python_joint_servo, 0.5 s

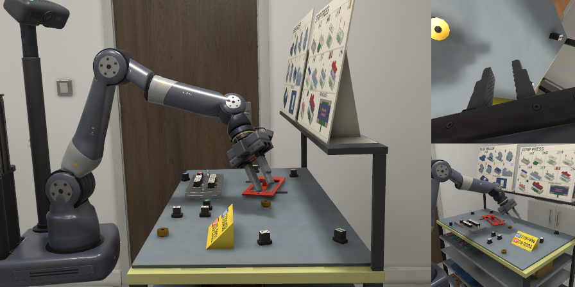R joints 13 30 76 -37 55 -41, 574 -228 87, 24 -56 -79, 63 -53 57, 28. Torso joints 363. Base. Camera 351 -1225 342, 11 98 -15, 99 -11 -4
arm.servo_j([0.220, 0.524, 1.333, -0.647, 0.964, -0.716])
arm.gripper.move(0.028)
torso.move(0.363)
base.move(0.000, 0.000, 0.000)

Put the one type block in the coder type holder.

arm.servo_j([0.287, 0.677, 1.237, -0.910, 0.829, -1.301])
